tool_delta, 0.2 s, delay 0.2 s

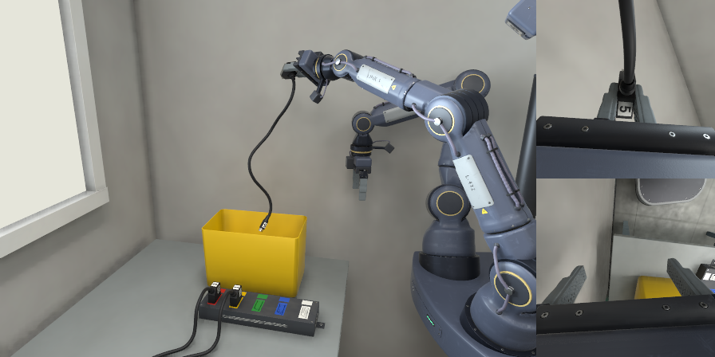R 293 398 1206, 0 100 0, -4 0 -100, 110. L 67 18 1197, -63 5 78, -67 -55 -50, 19. Camera 673, 0 28 96, 100 1 0

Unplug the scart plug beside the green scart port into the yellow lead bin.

R500500500500500500500 L589455533515527501481
